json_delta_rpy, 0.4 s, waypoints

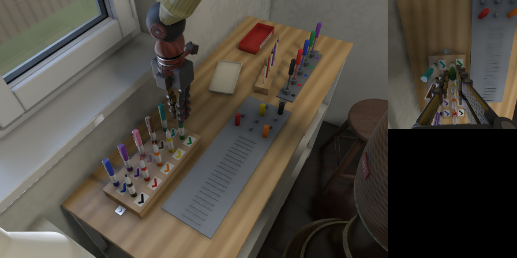R 673 -80 140, 0 0 -100, -94 35 0, 15. Camera 463 476 755, 19 -63 -76, -97 -23 -6

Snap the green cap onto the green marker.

{"arm": {"position": {"x": -0.9, "y": -0.5, "z": 1.4}, "rotation": {"roll": 0.1, "pitch": 0.1, "yaw": 0.1}, "grip": 0.00}}
